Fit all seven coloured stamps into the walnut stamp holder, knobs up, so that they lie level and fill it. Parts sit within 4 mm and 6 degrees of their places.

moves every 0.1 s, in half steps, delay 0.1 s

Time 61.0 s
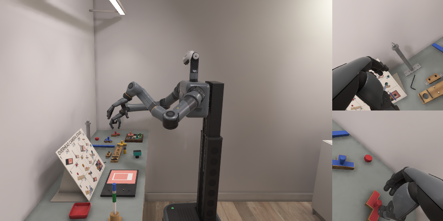C512 R387658803500600500401500489035t516521624i526573625m506572625r487540566e499600803 L421596649500600500599500513096t517513622i529394623m506393625r482393621e507585596

R502542499t500509500i499489500
R502538499t501509497i499493498m500495498r500500499
R500526500t500502500i500497500m500498500r500500501
R500514500t500503499i500497499m500498499r500500501
R500508500t501512496i499492498m500494498r500500498
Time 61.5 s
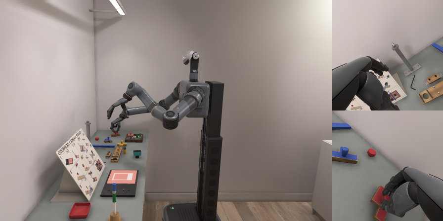C512 R387667803500600500401500489009t517534623i525561624m506561624r487540566e498602800 L421596649500600500599500513096t517513622i529394623m506393625r482393621e507585596

Rt502523491i499488496m500489495
Rt503523491r500500497
Rt503521492r500500497
Rt503519493i499491497m500491497r500500497
Rt502517494m500492497r500500497
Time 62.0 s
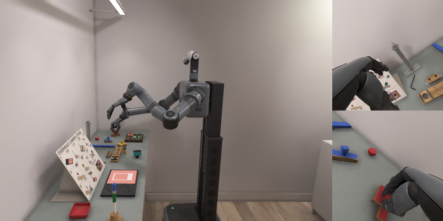C512 R387668803500600500401500489006t517536623i525559624m506559624r487540563e498602800 L421596649500600500599500513096t517513622i529394623m506393625r482393621e507585596

Rt502516494i499492497m500493497r500500497
Rt502514495i499493497
Rt502513495m500494497r500501497
Rt502512496i500494498
hold
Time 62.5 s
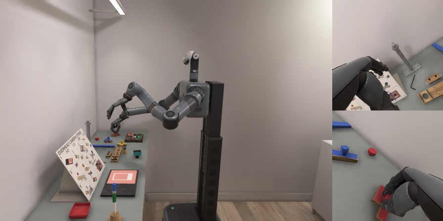C512 R387668803500600500401500489006t517536623i525559624m506559624r487541558e498602800 L421596649500600500599500513096t517513622i529394623m506393625r482393621e507585596

R500498500t502515495i499493498r500501499
R500486500500498500500
R502474499500494500500
R504468498500486500500
R509468494500476500500
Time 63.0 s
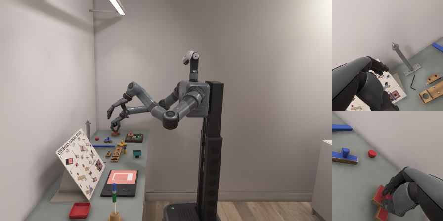C512 R387664803500600500401500486006t517536623i525559625m506559624r486542557e498602801 L421596649500600500599500513096t517513622i529394623m506393625r482393621e507585596

R517468489500468500500
R526472485500462500500t501513495
R530476484499462498500
R531478481497462499500
R534484478498460501500
